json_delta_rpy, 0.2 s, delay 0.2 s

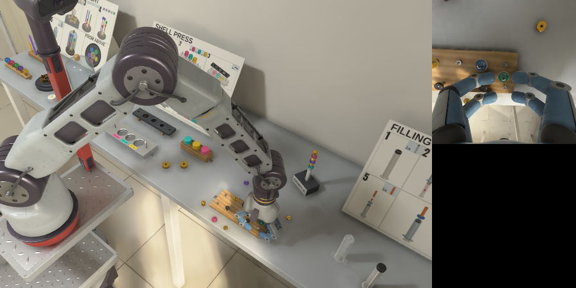R 733 365 812, 0 0 -100, 100 7 0, 24, tips 18 -20 131, 18 20 130, -18 20 130, -18 -20 130. Camera 965 -155 1697, -43 57 -71, 79 62 2

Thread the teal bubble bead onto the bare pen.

{"arm": {"position": {"x": 0.4, "y": 0.0, "z": -0.8}, "thumb": {"thumb_x": 0.0, "thumb_y": 1.1, "thumb_z": 0.8}, "middle": {"middle_x": 0.0, "middle_y": -0.6, "middle_z": 1.0}, "ring": {"ring_x": 0.0, "ring_y": 0.5, "ring_z": 1.0}}}
